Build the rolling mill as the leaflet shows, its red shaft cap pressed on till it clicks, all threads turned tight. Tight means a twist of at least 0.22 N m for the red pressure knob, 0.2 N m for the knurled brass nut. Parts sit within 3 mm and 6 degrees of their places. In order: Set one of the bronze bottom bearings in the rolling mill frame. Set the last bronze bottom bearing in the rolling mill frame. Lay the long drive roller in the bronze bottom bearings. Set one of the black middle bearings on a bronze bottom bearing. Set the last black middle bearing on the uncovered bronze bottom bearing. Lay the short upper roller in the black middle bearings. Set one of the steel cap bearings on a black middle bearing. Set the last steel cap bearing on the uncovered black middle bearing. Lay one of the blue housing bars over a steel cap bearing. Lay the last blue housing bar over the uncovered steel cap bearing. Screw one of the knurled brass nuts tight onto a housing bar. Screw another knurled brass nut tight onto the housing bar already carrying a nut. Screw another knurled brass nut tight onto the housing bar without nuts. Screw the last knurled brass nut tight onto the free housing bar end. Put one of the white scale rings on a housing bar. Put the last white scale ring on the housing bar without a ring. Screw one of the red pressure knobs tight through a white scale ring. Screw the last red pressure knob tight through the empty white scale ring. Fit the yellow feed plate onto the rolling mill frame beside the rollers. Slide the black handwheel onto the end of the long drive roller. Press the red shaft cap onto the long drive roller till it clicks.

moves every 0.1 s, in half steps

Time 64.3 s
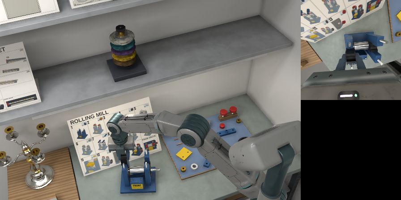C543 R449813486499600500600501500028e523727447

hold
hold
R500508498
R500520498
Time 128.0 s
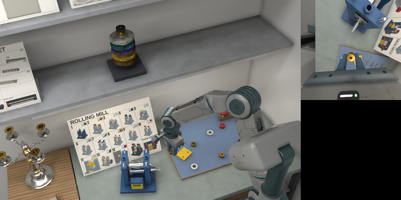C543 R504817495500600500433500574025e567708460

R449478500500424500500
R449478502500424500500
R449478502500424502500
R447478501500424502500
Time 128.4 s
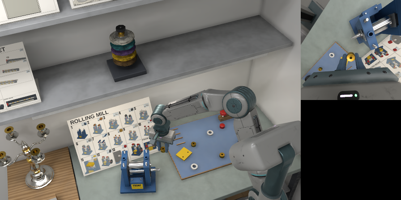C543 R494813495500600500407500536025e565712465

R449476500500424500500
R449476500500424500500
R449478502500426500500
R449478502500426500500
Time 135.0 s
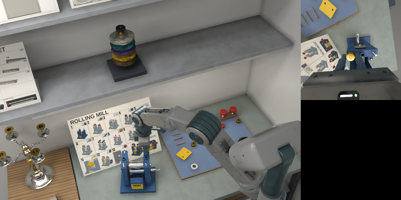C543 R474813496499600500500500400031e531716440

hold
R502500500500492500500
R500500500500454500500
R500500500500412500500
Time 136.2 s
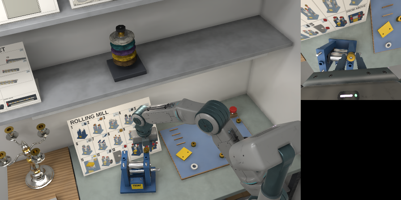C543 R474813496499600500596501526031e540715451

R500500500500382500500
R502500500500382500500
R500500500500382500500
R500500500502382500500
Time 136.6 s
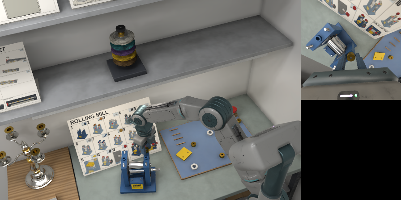C543 R474813496499600500547501589031e544716456

R500500500502382500500
R502500498500382500500
R500500500500382498500
R500500500500382500500
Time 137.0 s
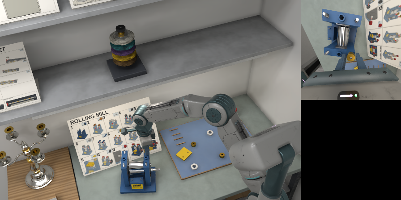C543 R475813496499600500477500597031e547717462

R500500500500382500500
R502500500500382500500e523514535
R500500500502382500500
R500500500502382500500
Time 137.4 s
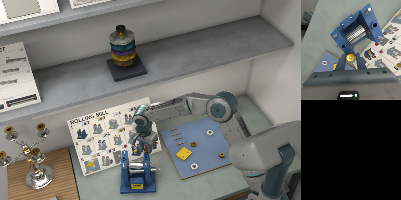C543 R475813496499600500413499549031e551720468

R500500498500382500500
R500500500500382500500
R500500500500382500500
R500500500500388500469
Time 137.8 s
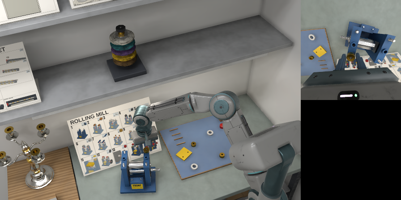C543 R475813496499600500408499460031e555723474

R500500500500426500500
hold
hold
R498500500500508500500
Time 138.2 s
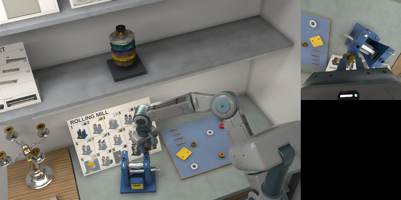C543 R475813496499600500419499441024e556725476

R498500500500546500500
R498500500500588500500
R500500500500614500500
R500502500500620500500
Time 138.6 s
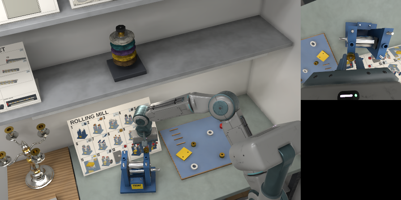C543 R475813496499600500400499496024e554722472

R500502500500620500500
R500502500500618500500
R500502500500618500500
R500502500500618500500
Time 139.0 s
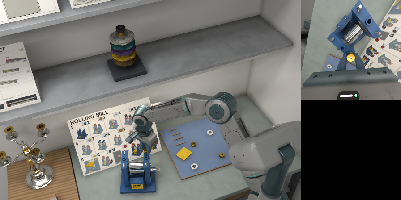C543 R475813496499600500430499571024e550719466

R500502500500618502500
R500502500500618502500
R500502500500618500500
R500502500500618500500
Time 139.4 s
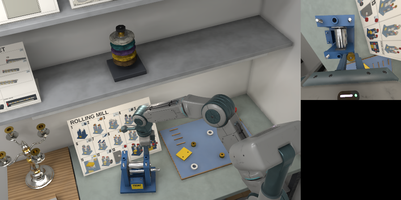C543 R475813496499600500504500600024e546717460

R500502500498618500500
R500502498498618500500
R500502498500618500500
R500502498500618500500
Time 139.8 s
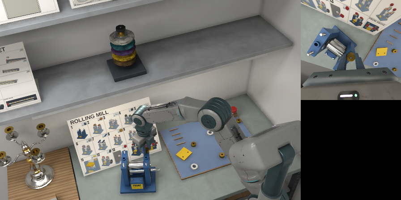C543 R475813496499600500576501565024e542715455

R500502498498618500500
R500502498498618502500
R500502498500618502500
R500502498500618500500e486500481
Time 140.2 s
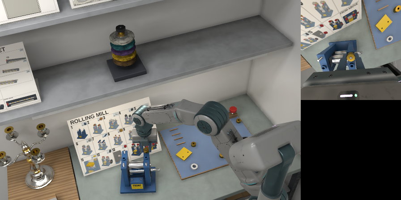C543 R475813496499600500599501489024e539715449

R500502498500618500500
R500502498500618500500
R500502498500618500500
R500502498500618502500
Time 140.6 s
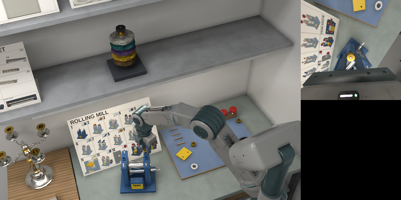C543 R475813496499600500559501420024e535715445

R500502498500618502500
R500502498500612502500
R500502500500574500500
hold
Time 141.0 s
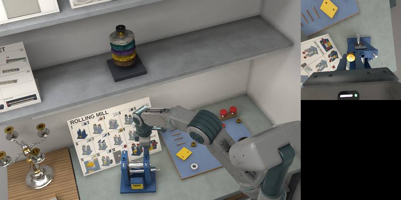C543 R475813496499600500500500400024e532716440

hold
hold
R500500500500500500510
R500500500500500500506
hold
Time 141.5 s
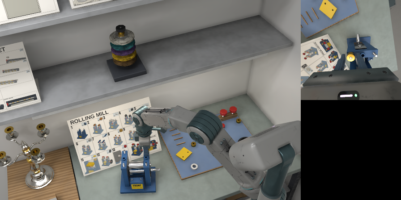C543 R475813496499600500500500400034e532716440

R500500500
R500500500500474500500
R500500500500430500500
R500500500500396500500
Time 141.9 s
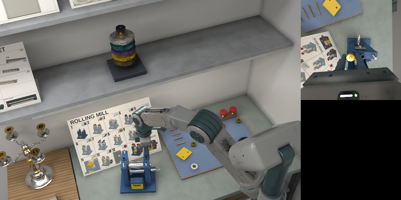C543 R474813496499600500511500401030e533716442

R502500500500384500500
R500500500500382500500
R500498500500382500500
R500498500500382500500
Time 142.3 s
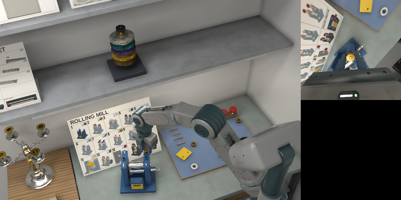C543 R475813496499600500585501447030e537715447

R500498500500382500500
R500500500500382500500
R500500500500382500500
R500500500500382500500
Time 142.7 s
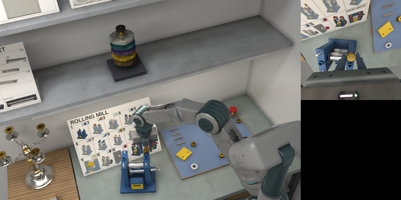C543 R475813496499600500596501526030e540715452

R500500500502382500500
R500500500502382500500
R502500500500382500500
R502500500500382498500
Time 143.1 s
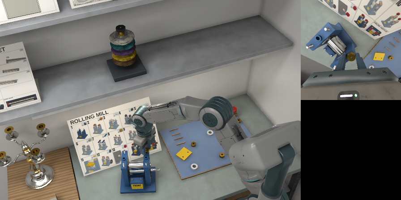C543 R475813496499600500546501589030e544716457

R502500500500382500500
R500500500500382500500
R500500502500382500500
R500500500502382500500
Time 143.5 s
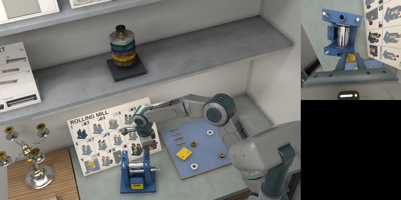C543 R475813496499600500476500597030e548718463

R500500500502382500500
R500500498500382500500
R500500500500382500500
R500500500500382500500
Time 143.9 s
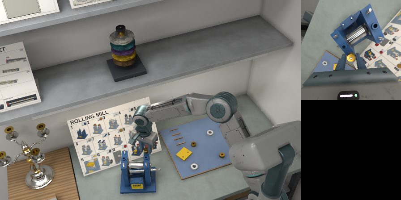C543 R475813496499600500413499549030e551720468

R502500500502382500500
R500500500502382500500
R500500500500382500500e520524535
R500500500500406500469
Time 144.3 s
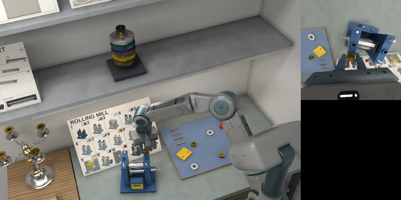C543 R475813496499600500405499469030e555724475

R500500502500450500500
hold
hold
R500500500500526500500
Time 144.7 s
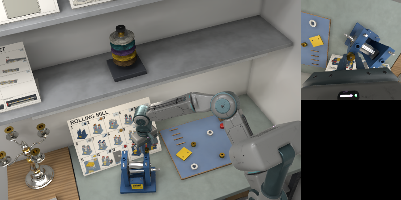C543 R475813496499600500420499440024e556725477

R500500500500570500500
R500500498500604500500
R500500498500616500500
R500500498500618500500
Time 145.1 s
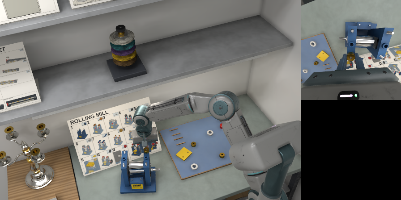C543 R475813496499600500400499497024e553722472

R500500498500618500500
R500500498500618502500
R500502500500618502500
R500502500500618502500
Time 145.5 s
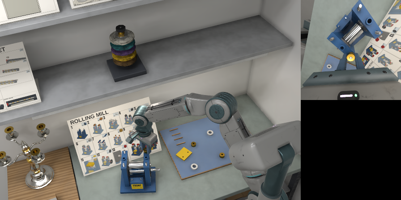C543 R475813496499600500429499571024e550719466

R500502500500618500500
R500502500500618500500
R500502498500618500500
R500502498500618500500
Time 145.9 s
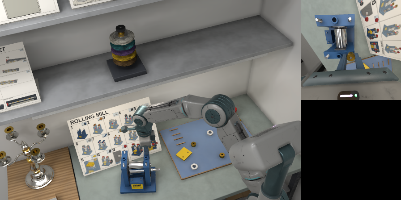C543 R475813496499600500504500600024e546717460

R500502498500618500500
R500502500500618502500
R500502500500618502500
R500502500498618500500
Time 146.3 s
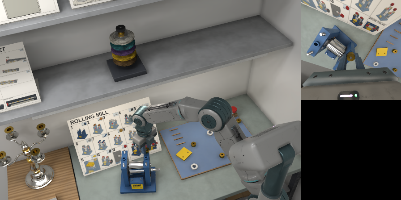C543 R475813496499600500569501573024e542715454

R500502500498618500500
R500502500500620500500
R500502500500620500500
R500502500500618500500
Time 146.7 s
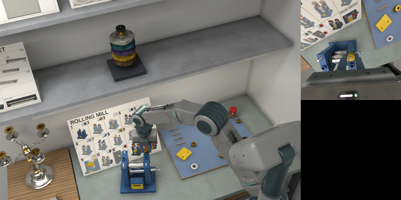C543 R475813496499600500600501499024e538715449

R500502500500618500500
R500502500500618500500e486500481
R500502500500618500500
R500502500500618502500
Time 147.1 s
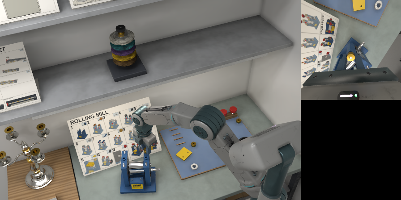C543 R475813496499600500559501419024e535715445

R500502498500618500500
R500500498500594500500
R500500498500550500500
hold
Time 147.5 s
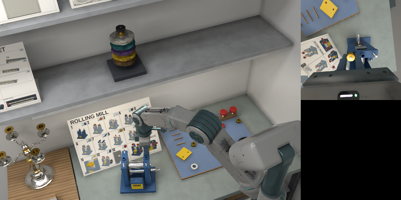C543 R475813496499600500501500400024e532716441

hold
R500500500500500500510
R500500500500500500506
hold
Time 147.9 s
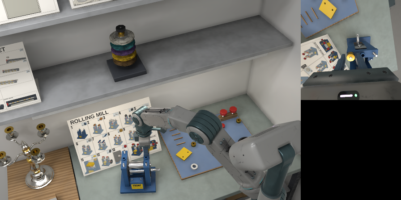C543 R474814496499600500500500400030e532716441

R502500500
R502500500500492500500
R500500500500454500500
R500500500500412500500
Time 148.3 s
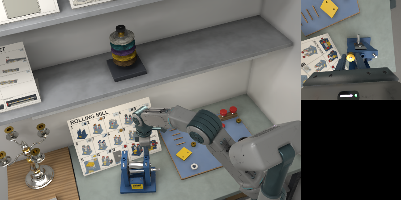C543 R475814496499600500511500401030e532716441

R500500500500386500500
R502500500500382500500
R500498500500382500500
R500498500500382500500
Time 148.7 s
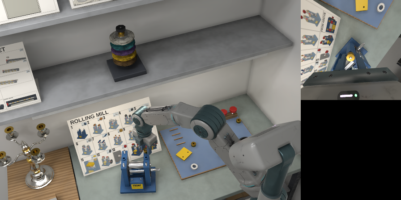C543 R475814496499600500579501439030e536715446

R500498500500382500500
R500500500500382500500
R500500500500382500500
R500500500500382500500
